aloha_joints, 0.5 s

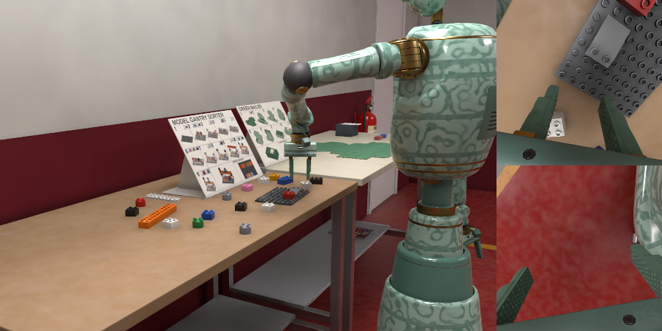R joints 7 21 -107 38 -151 28 -96, -33 -310 538, -26 -14 -96, 30 93 -21, 110. L joints 82 50 -113 107 93 -74 29, 392 256 918, -1 1 -100, 81 58 0, 46. Torso joints 441. Base. Camera -641 1717 1301, 65 -74 -19, -75 -66 -1
[1.427, 0.876, -1.972, 1.866, 1.626, -1.298, 0.501, 0.42, 0.115, 0.372, -1.872, 0.662, -2.641, 0.488, -1.670, 1.00, 0.441, 0.000, 0.000, 0.000]

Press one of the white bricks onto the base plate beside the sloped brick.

[1.426, 0.677, -1.950, 1.763, 1.680, -1.327, 0.897, 0.42, 0.115, 0.372, -1.872, 0.662, -2.643, 0.489, -1.669, 1.00, 0.441, 0.000, 0.000, 0.000]
